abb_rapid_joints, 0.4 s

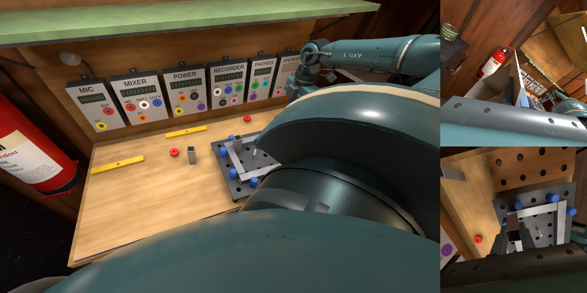R joints 66 114 -83 97 -81 75 102, 222 -622 160, -1 2 -100, -87 49 2, 25. L joints 49 124 -77 88 26 83 99, 294 539 409, 70 -71 -1, -62 -62 48, 3. Torso joints 465. Base. Head -49 48. Camera 81 -59 551, 44 -50 -74, -75 -66 0
T_ROB_R: MoveAbsJ [66.1,113.8,-82.7,96.9,-81.2,75.3,101.7], vmax, fine, tool0;
T_ROB_R: g_MoveTo 24.5;
T_ROB_L: MoveAbsJ [49.3,124.0,-77.1,87.7,25.7,83.4,98.6], vmax, fine, tool0;
T_ROB_L: g_MoveTo 2.8;
Set_torso [464.9];
Set_base [0.0,0.0,0.0];
Set_head [-48.7,48.1];

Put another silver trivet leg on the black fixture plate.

T_ROB_R: MoveAbsJ [66.3,116.4,-86.9,106.2,-84.5,69.7,109.2], vmax, fine, tool0;
T_ROB_R: g_MoveTo 0.0;
T_ROB_L: MoveAbsJ [49.6,123.8,-77.5,87.7,26.3,83.7,98.5], vmax, fine, tool0;
T_ROB_L: g_MoveTo 0.5;
Set_base [0.2,0.1,0.0];
